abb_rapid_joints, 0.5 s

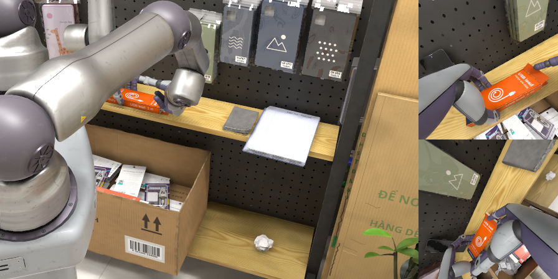R joints -42 95 57 75 24 10, 361 406 84, -50 84 -22, 63 18 -76, 71, tips 17 -12 136, 28 114 138, 6 37 99, -11 31 88. L joints 50 52 134 1 -59 0, 298 507 22, 16 -13 -98, -61 -79 1, 55, tips 17 -15 137, 26 -86 138, 5 -86 138, -15 -86 134. Camera 71 -818 825, 29 76 -58, 95 -31 6
T_ROB_R: MoveAbsJ [-42.5,94.9,56.9,74.6,24.0,10.1], vmax, fine, tool0;
T_ROB_R: g_MoveTo 71.3;
T_ROB_R: Set_thumb [16.5,-12.4,135.6];
T_ROB_R: Set_index [28.3,114.2,137.5];
T_ROB_R: Set_middle [5.5,36.5,98.7];
T_ROB_R: Set_ring [-10.9,30.9,88.3];
T_ROB_L: MoveAbsJ [50.2,52.3,134.0,0.8,-58.6,-0.4], vmax, fine, tool0;
T_ROB_L: g_MoveTo 55.0;
T_ROB_L: Set_thumb [16.7,-14.7,136.7];
T_ROB_L: Set_index [25.7,-86.2,138.0];
T_ROB_L: Set_middle [5.5,-86.2,137.9];
T_ROB_L: Set_ring [-14.9,-85.8,133.9];

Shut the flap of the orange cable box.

T_ROB_R: MoveAbsJ [-41.2,98.8,52.9,73.6,24.6,10.0], vmax, fine, tool0;
T_ROB_R: g_MoveTo 71.7;
T_ROB_R: Set_thumb [16.4,-12.1,135.7];
T_ROB_R: Set_index [28.4,114.7,137.3];
T_ROB_R: Set_middle [5.5,37.1,98.8];
T_ROB_R: Set_ring [-11.0,30.4,89.0];
T_ROB_L: g_MoveTo 40.1;
T_ROB_L: Set_thumb [17.4,-25.7,135.7];
T_ROB_L: Set_index [24.7,-78.8,137.1];
T_ROB_L: Set_middle [5.5,-83.1,137.5];
T_ROB_L: Set_ring [-15.0,-85.3,133.7];
